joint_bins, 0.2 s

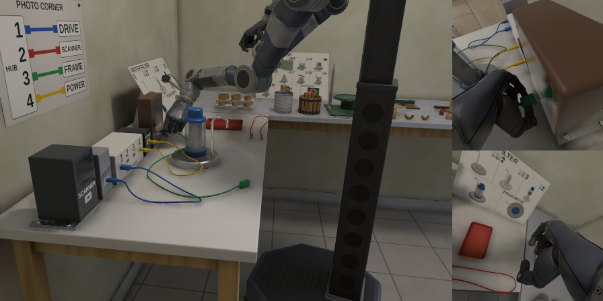R joints -34 51 68 130 -27 -116 -58, 393 -281 309, 0 0 -100, 100 0 0, 17, tips 17 24 106, 17 70 107, 6 44 74, -10 40 66, -21 39 60. L joints -23 39 -4 40 -38 -91 145, 566 147 41, 38 10 -92, 29 -96 2, 6, tips 17 -32 106, 18 -61 108, 6 -45 63, -10 -43 55, -22 -42 50. Torso joints 665. Base. Camera -127 1227 433, 36 -87 -33, -92 -39 2

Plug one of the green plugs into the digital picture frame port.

128 128 128 128 128 128 128 46 128 128 128 128 128 128 128 128 128 128 128 128 128 128 128 128 128 128 126 128 129 129 0 128 128 128 128 128 128 128 128 128 128 128 128 128 128 128 128 128 128 128
